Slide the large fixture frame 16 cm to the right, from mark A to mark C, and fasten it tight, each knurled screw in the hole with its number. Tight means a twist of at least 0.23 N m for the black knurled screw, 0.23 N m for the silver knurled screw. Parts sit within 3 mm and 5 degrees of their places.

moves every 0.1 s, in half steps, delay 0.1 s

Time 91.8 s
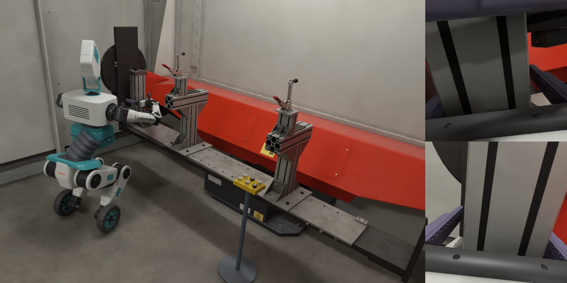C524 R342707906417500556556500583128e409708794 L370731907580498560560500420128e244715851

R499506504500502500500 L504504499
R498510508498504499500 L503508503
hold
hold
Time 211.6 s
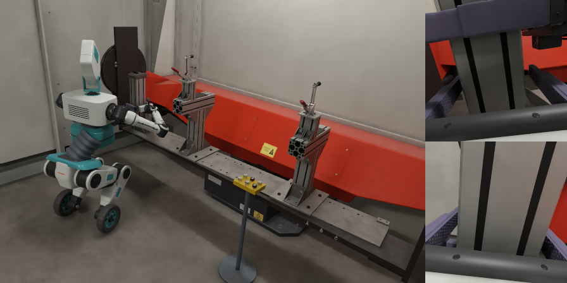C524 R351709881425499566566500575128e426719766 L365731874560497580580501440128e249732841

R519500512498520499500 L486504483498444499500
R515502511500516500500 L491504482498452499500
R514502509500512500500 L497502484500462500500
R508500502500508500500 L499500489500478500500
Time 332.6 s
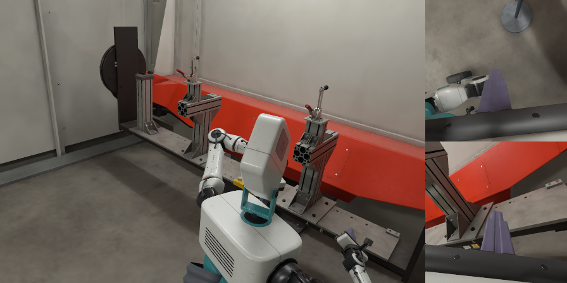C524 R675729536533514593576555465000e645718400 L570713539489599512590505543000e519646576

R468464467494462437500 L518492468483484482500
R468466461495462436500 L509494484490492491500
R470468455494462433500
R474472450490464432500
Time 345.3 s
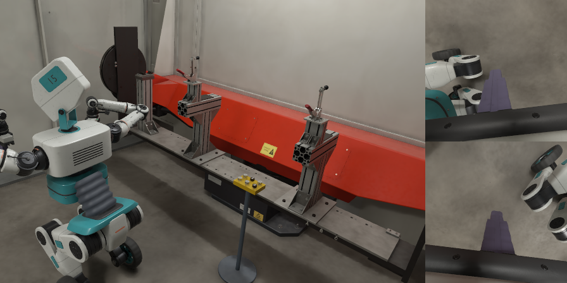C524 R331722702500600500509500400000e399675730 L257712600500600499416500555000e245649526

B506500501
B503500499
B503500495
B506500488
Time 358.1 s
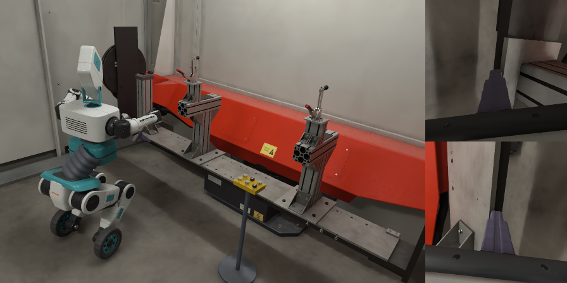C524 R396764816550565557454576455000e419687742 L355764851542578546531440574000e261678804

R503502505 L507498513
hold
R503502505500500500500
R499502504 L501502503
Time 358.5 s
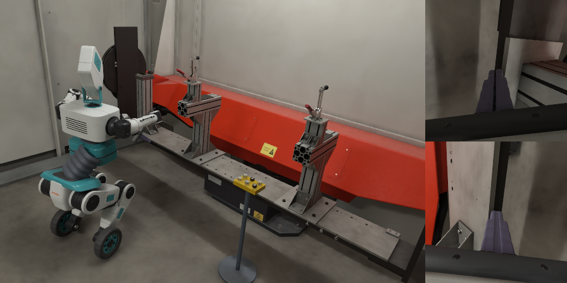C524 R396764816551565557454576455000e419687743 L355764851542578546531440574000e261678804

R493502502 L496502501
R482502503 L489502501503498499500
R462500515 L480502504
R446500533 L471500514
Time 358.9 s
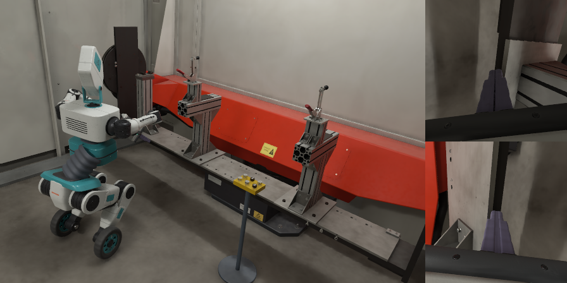C524 R394765816551565557454576455000e418687743 L354764851542578547530439573000e260679803

R434500551 L465500527
R431500560 L467498534
R440500557 L475498534
R460500548 L484500531
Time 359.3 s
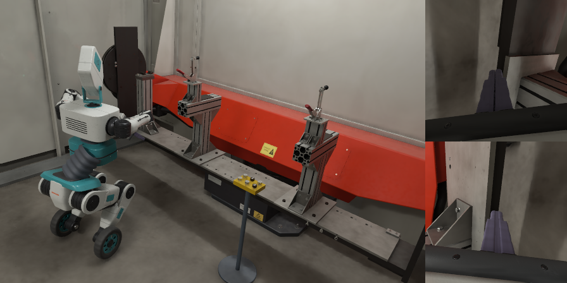C524 R380765826551565557454576455000e402690748 L347764856542578547530439573000e255679802

R480500531 L493502521
R496500520502500501500 L502500513
R510500514503500499500 L509498513
R519500512503502497500 L514496517503498499500
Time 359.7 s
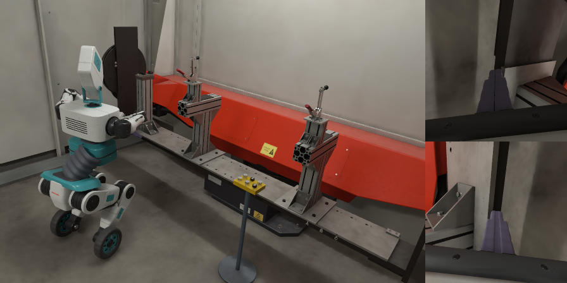C524 R375764834551565557453576455000e392692750 L345764860542578547531439573000e255678802

R525500514 L517496520506498495500
R531498516503504497500 L518494522
R536498518 L522492524506500495500
R542498519506506495500 L526492525
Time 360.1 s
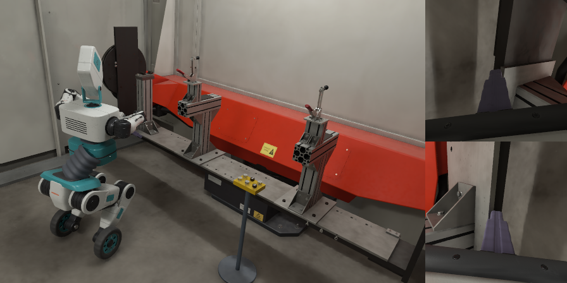C524 R375764834551564557454577455000e392692750 L345764860542578547530439573000e255679802

R543498522 L527492527
R545496522 L527490527506500494500
R547496523504508495500 L529490528e521502507
Re505512497 L529490528e519500506
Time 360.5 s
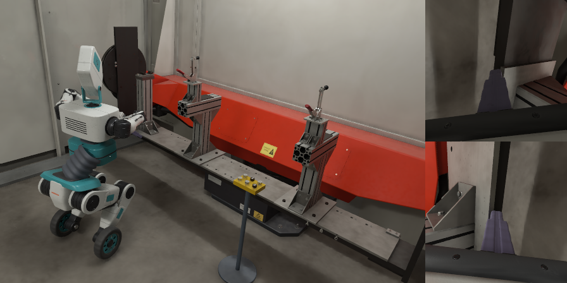C524 R375764834551564557454577455000e392692750 L345764860542578547531439573000e255678802

R548496521506508494500
R502504501500500500500 L502504501500500500500
hold
R506504502500502500500
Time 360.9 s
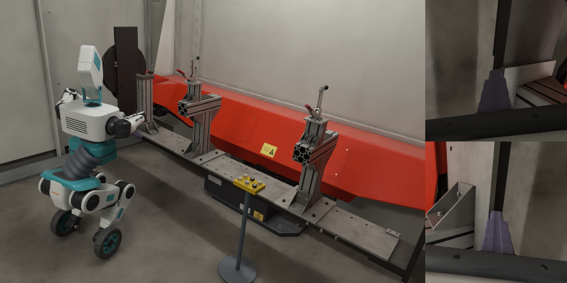C524 R375764835550565557454576455000e393693750 L345764860542578546531440573000e255677802

R503504503 L505504506
R503502505
hold
R499502497
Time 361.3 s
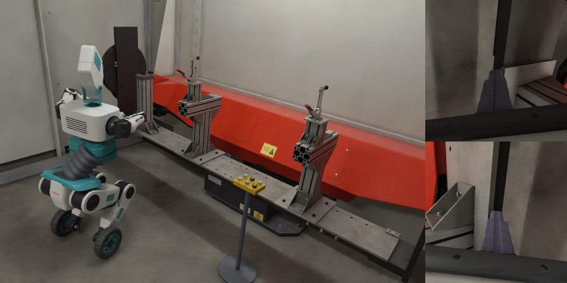C524 R375765835551565557453576455000e392693750 L345764860542578546531439573000e255678802

R490500491
R483490480 L498502499
R475478471500500500540 L490500491
R493476469492494493500 L484490478
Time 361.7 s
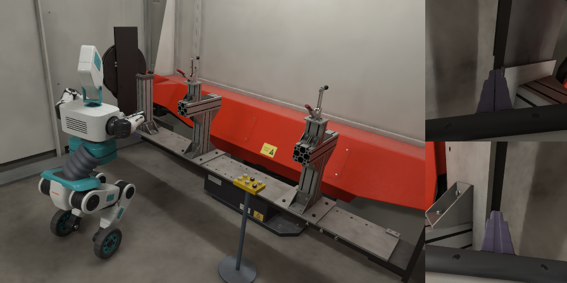C524 R373764833551565557453576455000e392692750 L345764860542578547531439573000e255678802

R522476469483486486500 L477478472500500500540
R551468463476482482500 L483472466496496501500
R568458450472480481500 L497468461491492501500
R572452436477488487500 L506458447487486502500e499470497
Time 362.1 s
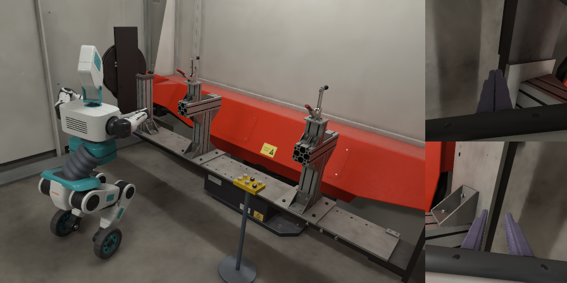C524 R377757825552566555465574443040e400685749 L341760854542578546530440574000e248676800

R570450430485498493500 L503446430482482505500e501462496
R564450428488502498500 L496442417481480509500e504456495
R560454422487504500500e561434460 L484446411481480513500e502456494
R555454417489506501500e555432456 L473448412483480516500e504456493
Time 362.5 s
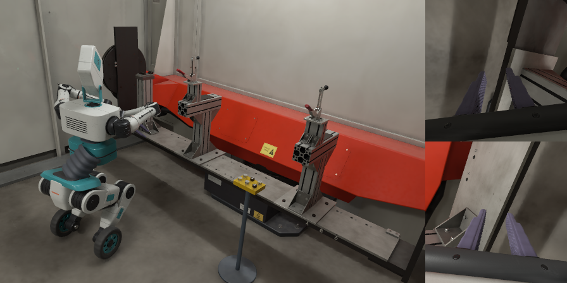C524 R392747810553570549473568432040e418673743 L341749840533585541522450584040e248668799

R550456413489506503500 L462452413486482519500e507456492
R545464409487508509500 L455452415487484523500
R542470404486512512500 L448450417485484527500
R538480403482518517500 L453446421483488528500
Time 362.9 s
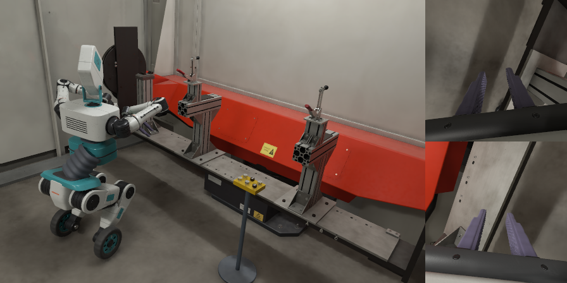C524 R403737791552575541468562428040e431661732 L333737820516592536515462591040e249659797

R533492408480524525500 L465442422477496528500
R530502417478530529500 L476440421471508520500e512464489
R526506431480532531500 L481438419467522511500e490476484
R529502434481534534500 L471442418470530503500e468490482
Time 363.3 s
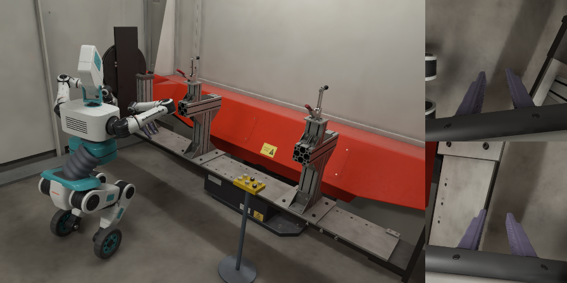C524 R411735771542588522447544428040e445659717 L325724803498598521518480596040e252650794

R535494429483538535500 L460448419475532501500
R537480421489544530500 L457460428483526501500
R539470414496552526500 L464474447489520501500
R535464408500550521500 L478486470494512500500
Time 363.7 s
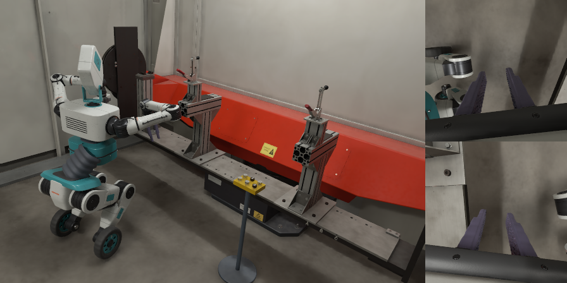C524 R418733755522598502420519444040e455662699 L317713786500600504539497592040e243650790

R527462406501540517500
R515464404502530515500 L499500497
R506468401502522513500
R498476413501516511500
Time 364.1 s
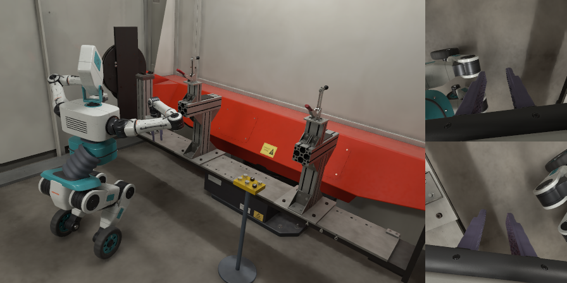C524 R424725734507600499404506472040e461666672 L315711782500600501544499590040e240651789

R495486436501510509500
R495494463
hold
hold
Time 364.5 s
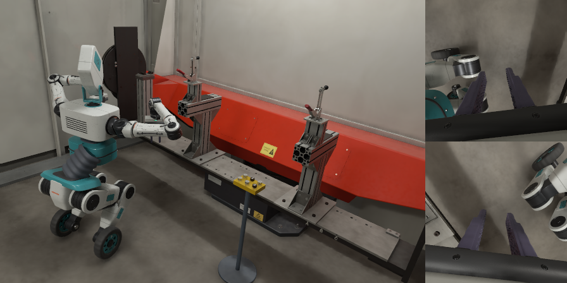C524 R423721720500600502402500480040e459672655 L315711782500600501544499590040e240651789

hold
hold
B498500498
B495500491
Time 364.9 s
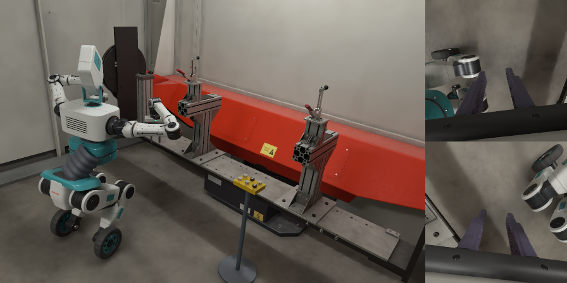C524 R423721720500600501402500480040e460672656 L315711782500600501544499590040e240650789

R501500498 B491500482
B487500474
L502500501500502500500 B483501467
R501500498500502500500 B479501459
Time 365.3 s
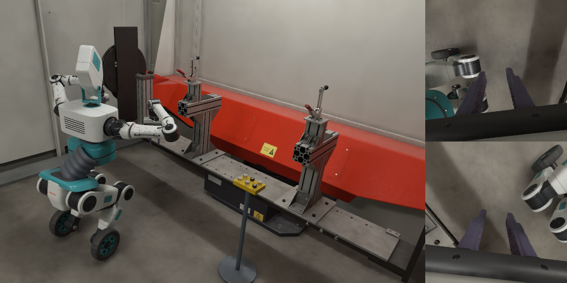C524 R423721711500600500401500485040e456672646 L318711779500600501548499587040e244650790

B475501452
B472501445
B469502439
B467502434
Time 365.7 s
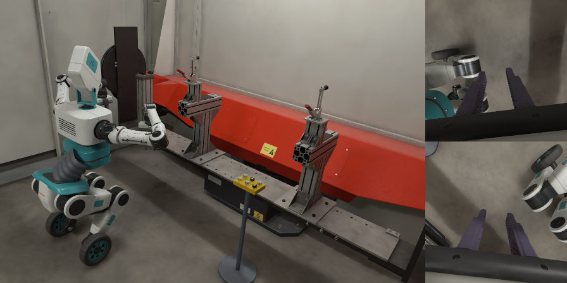C524 R420721687500600500400500501040e443672617 L325711770500600501561500579040e254650791

B465502430
B463503427
L501500498 B461503424
R498500499 B460503421
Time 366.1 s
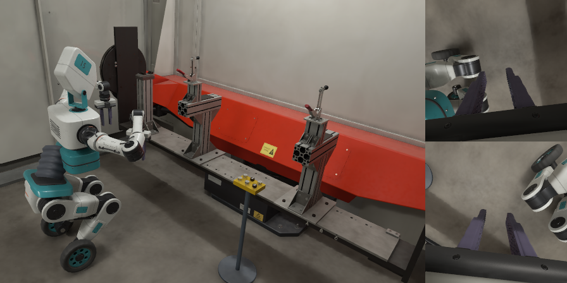C524 R409721653500600500402500522040e416672581 L334711755500600501577500564040e269650791

B460503420
B460503420
B460503421
B460503422
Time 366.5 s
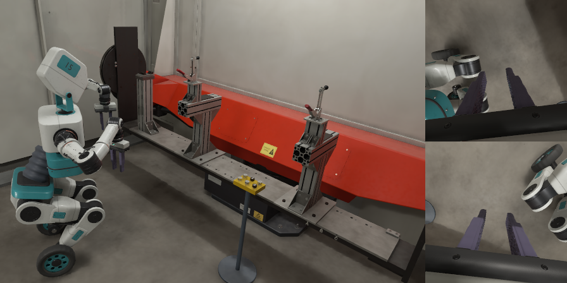C524 R387721619501600500411500545040e376672546 L340711735500600501590500543040e286650787

B462503424
B464502428
B465502432
B467502436
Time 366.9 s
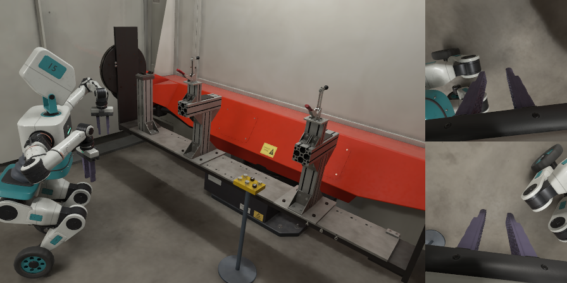C524 R359721592501600500424500565040e331672524 L341711716500600501598500520040e301650779

B471502441
B474501448
R502500501 B477501455
L499500502 B481501462
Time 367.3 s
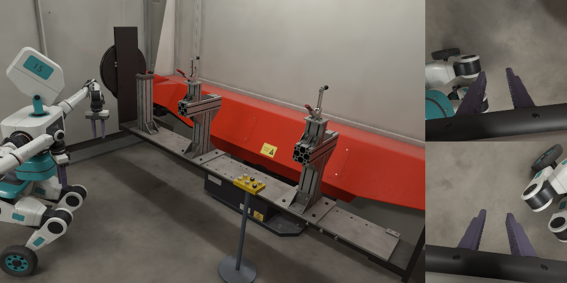C524 R333721576501600500437500578040e294672514 L339711701500600501600500502040e311650770

B485500469
B488500477
R500500500 B492500485
R501500503 L499500502 B497500493
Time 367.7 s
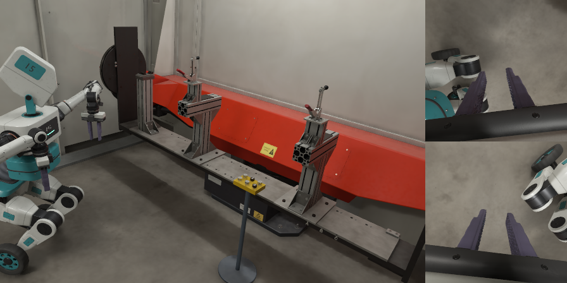C524 R319721569501600500446500584040e273672512 L336711693501600501600499492040e315650765

B503500495
B511500489
B520500479
R501500498 B529499470
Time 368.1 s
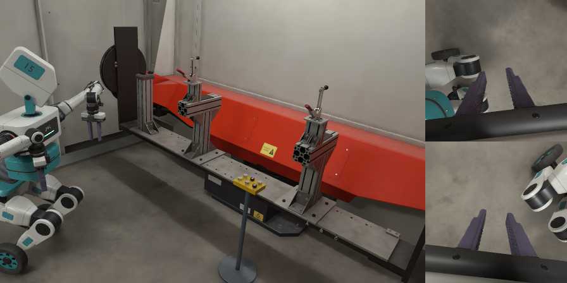C524 R318721568501600500448501585040e271672511 L338711691501600501599499489040e319651763

B537498461
L503500499 B544498453
B550498446
B556497440
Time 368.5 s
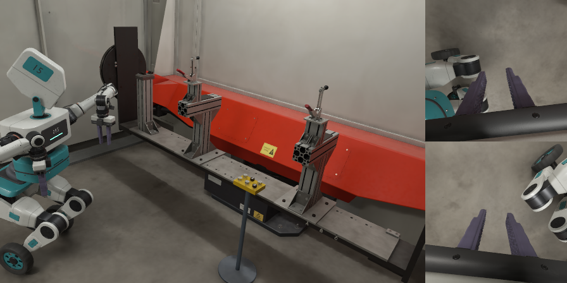C524 R323721558501600500458500591040e270672508 L358711679501600500598499478040e348651752

R498502499 B560496435
B564496431
L499500497 B566496429
B567495428
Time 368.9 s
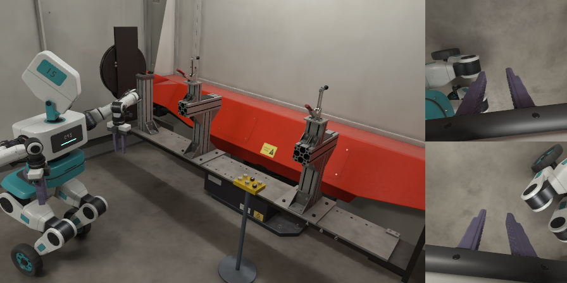C524 R330721541501600500477500597040e268672502 L388711652501600500591499459040e393651726

B567495428
L500500500 B566496429
B563496432
B560496436
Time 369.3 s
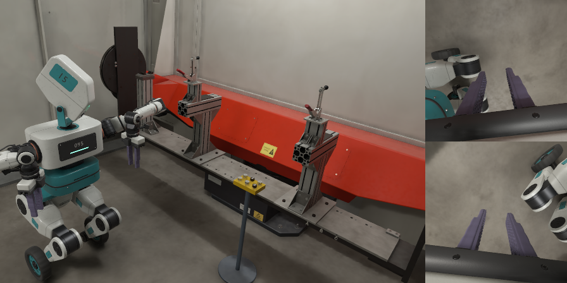C524 R333721520501600500499500600040e264672497 L415711615501600500580500439040e436650687

B555497440
B549497446
B543498454
B536499462
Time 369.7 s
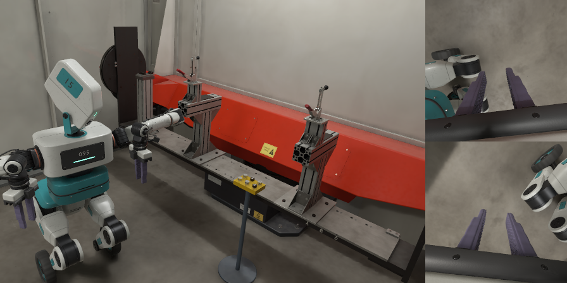C524 R332721503500600500518500598040e259672493 L430712581501600500567500426040e464650647

B528500470
R500498500 L499498502 B519500479
B510500489
R502500501 L501500503 B504500498
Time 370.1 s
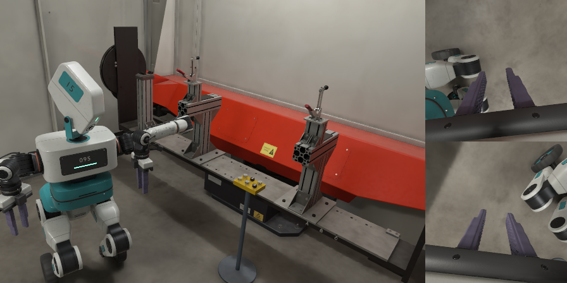C524 R330721494500600500528500596040e257672491 L436711562501600500559500419040e476650625

R502500501 B504500507
B510500516
L500500500 B516500524
R501500498500498500500 B522501532
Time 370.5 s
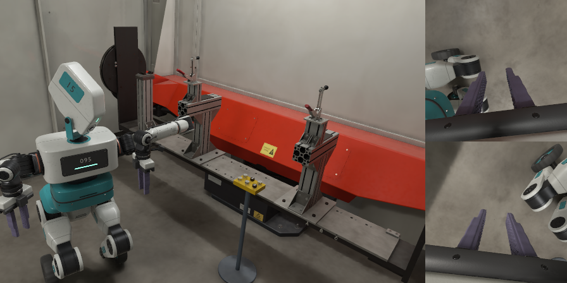C524 R334721491500600499526500597040e261672487 L438711562501600500561499421040e477651625

B527501540
R502500501 B532501547
L500500500500498500500 B536501554
B540502560
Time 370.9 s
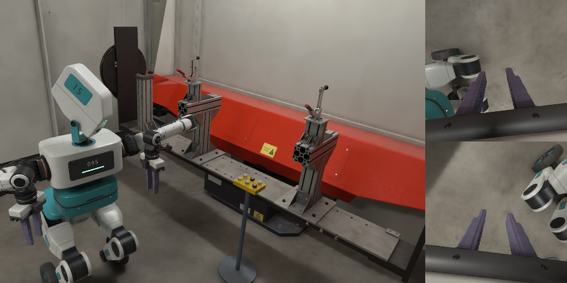C524 R354721481501600500513500599040e282672468 L449711564501600500570499428040e480651632

B543503565
R503500499 L501502503 B546503569
B549503573
L500500500 B551504576
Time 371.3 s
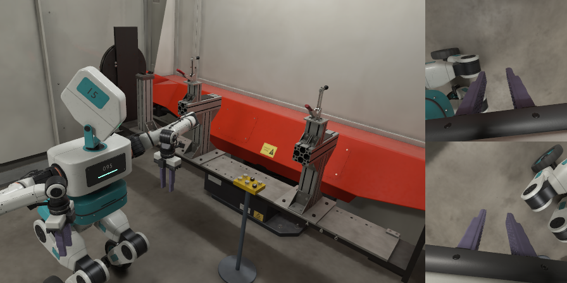C524 R389721470501600500493500600040e322672443 L465711570501600500583499445040e482651643

B552504579
B553504580
B553504580
B552504579
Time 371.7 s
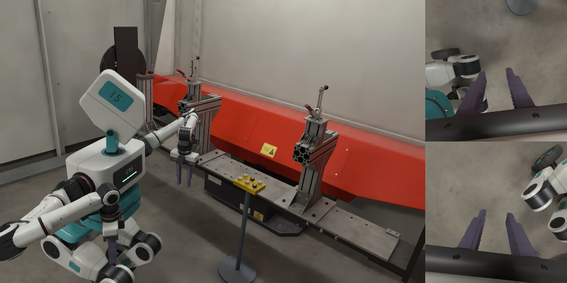C524 R435721467500600500469500595040e376672424 L484711582501600500594499466040e482651657

B551504577
B550503575
B548503572
B545503568
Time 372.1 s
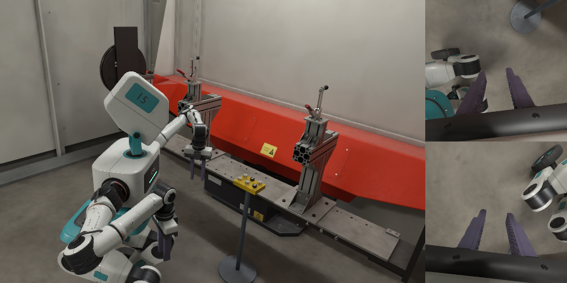C524 R479721474500600500447500585040e432672418 L499711598501600500600499490040e479651670

B541503562
R498500499 B537502557
B533501551
B529501544
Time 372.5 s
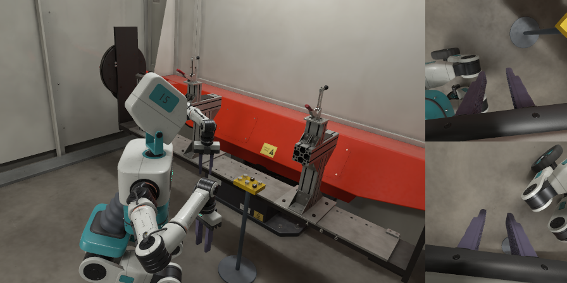C524 R512721488500600500431500573040e477672424 L508711613501600501600499510040e474651680

B524501536
L500500500 B519501528
B513500520
L501500498 B508500512
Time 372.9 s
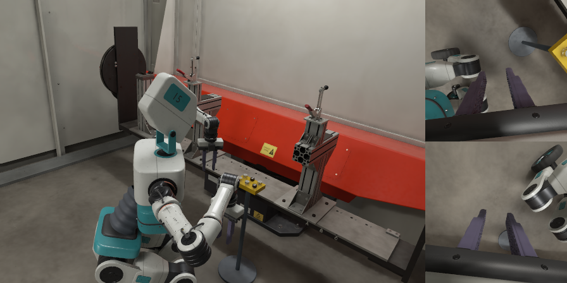C524 R531721499500600500423500564040e503672431 L511711623501600501598499521040e471651686

R499500497
hold
hold
hold
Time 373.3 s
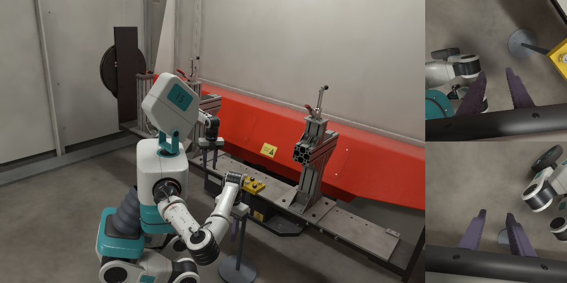C524 R534721501501600500422500563040e508672433 L512711625500600501597499524040e470651687

hold
B503500505
B511500516
B521501530
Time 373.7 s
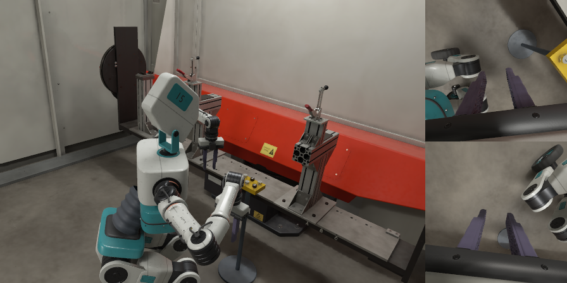C524 R535721502501600500421500562040e508672433 L512711626501600501597499525040e470651687

B530501542
R501500503 L499500502 B536502553
B542502562
B546503568
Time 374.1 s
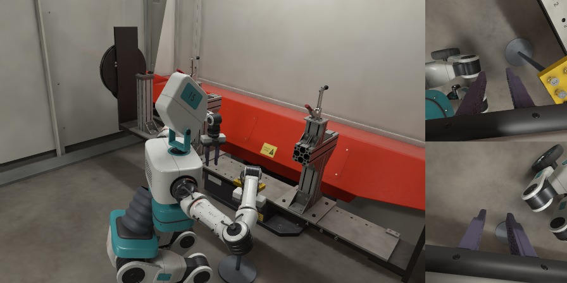C524 R555721520501600500413500550040e535672445 L515711638500600501592499538040e465651692

L500502500 B549503571
B548503571
B546503568
B542503563
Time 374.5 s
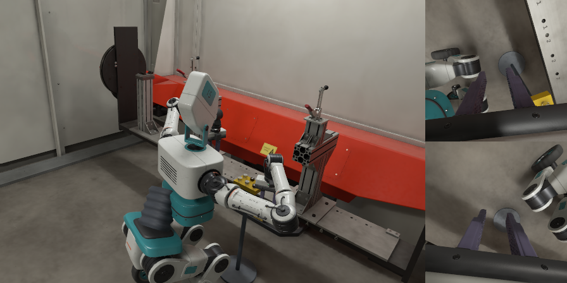C524 R582721551500600500405500530040e578672474 L516712658500600501582499557040e456651700

B537502555
B530501544
B521501531
B512501518
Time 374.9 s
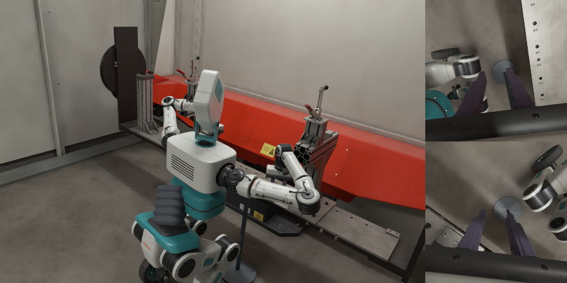C524 R596721577500600500401500514040e606672503 L514712673500600501572499570040e447651704

L500498500
R501500498 L503498499
hold
hold
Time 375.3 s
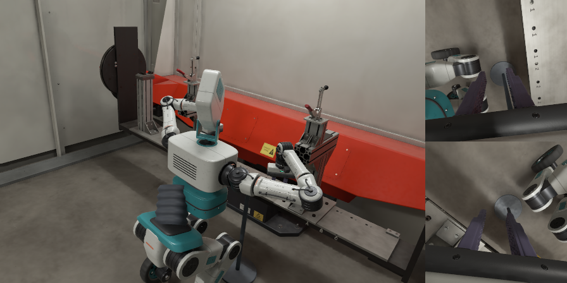C524 R597721580500600500401500513040e611672509 L514711674500600501570499571040e446651705

R500500500
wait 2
B500500502
B500500510
B500500518
B500500517
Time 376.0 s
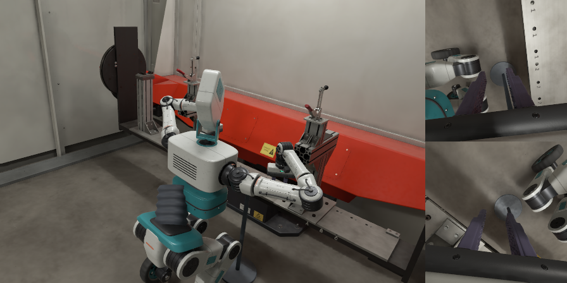C524 R597721582500600501401500511040e611672510 L513711674500600501570499572040e444651704

hold
hold
hold
hold
